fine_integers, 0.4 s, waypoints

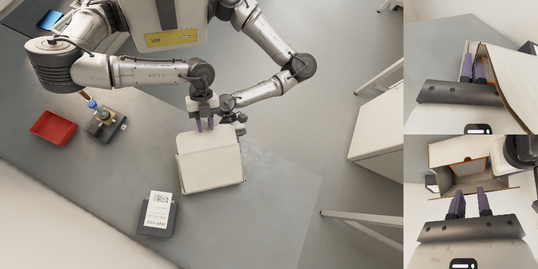R 500 63 993, 59 1 -80, -3 100 0, 26. L 582 165 907, 98 6 -17, 7 -100 5, 3. Base. Camera 723 7 1570, -32 7 -95, 17 98 1
49968,6334,99334,-388,25052,73,2640,58187,16502,90691,-23982,-1361,-20217,273,0,0,0

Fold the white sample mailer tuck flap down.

50239,6336,99989,-362,25311,166,2650,58210,16506,90771,-24099,-1380,-20091,460,-2,-11,5
